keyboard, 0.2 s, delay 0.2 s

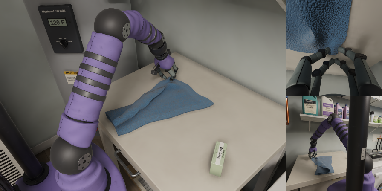R 73 658 940, 25 93 28, -79 3 61, 17, tips 18 -16 146, 18 17 148, -18 7 148, -18 -6 148. Camera 1582, -6 63 77, 100 9 0

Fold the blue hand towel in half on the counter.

> d1 s1 x16 index 0 -1 0 ring 0 1 0
